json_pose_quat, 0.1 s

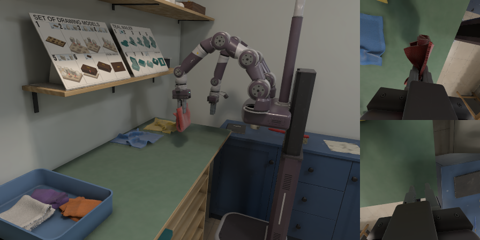R 397 -197 990, 1 0 -100, 2 -100 0, 26. L 463 209 1084, -11 0 -99, -99 -2 11, 13. Base. Camera -75 1515 1463, 37 -88 -29, -91 -40 5
{"right": {"position": [0.397, -0.197, 0.990], "rotation": [0.001, 1.000, 0.011, 0.007], "gripper": 0.026}, "left": {"position": [0.463, 0.209, 1.084], "rotation": [0.039, 0.712, -0.700, -0.038], "gripper": 0.013}, "base": [0.000, 0.000, 0.000]}

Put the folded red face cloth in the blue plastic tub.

{"right": {"position": [0.397, -0.198, 0.990]}, "left": {"rotation": [0.040, 0.711, -0.701, -0.038], "gripper": 0.009}, "base": [0.000, 0.001, 0.000]}
